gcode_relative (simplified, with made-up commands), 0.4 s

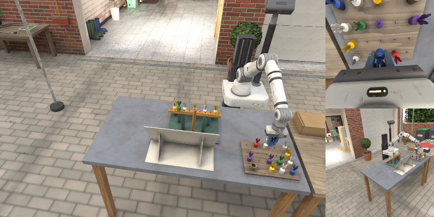R 695 77 106, 0 0 -100, -5 -100 0, 25. Base. Camera 1704 -462 1126, -78 -10 -62, -12 99 -1

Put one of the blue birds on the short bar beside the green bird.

G91 G1 X-26.2 Y-84.5 Z31.0 A0.0 B0.0 C0.0 S17.4
